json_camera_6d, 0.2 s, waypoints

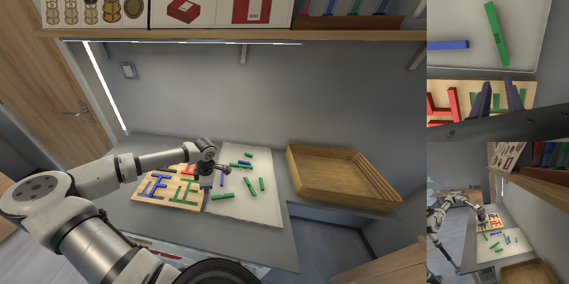R -31 201 617, -1 78 62, 8 62 -78, 24. Base. Head 3 38. Camera 599, 0 -79 -62
{"arm": {"position": [-0.031, 0.201, 0.617], "rotation": [0.997, -0.043, 0.064, 0.077, 0.619, -0.782], "gripper": 0.024}, "base": [0.000, 0.000, 0.000], "head": [0.052, 0.664]}

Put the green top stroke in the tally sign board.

{"arm": {"position": [0.018, 0.208, 0.612], "rotation": [0.990, -0.085, 0.111, 0.140, 0.615, -0.776], "gripper": 0.024}, "base": [0.000, 0.000, 0.000], "head": [0.052, 0.664]}
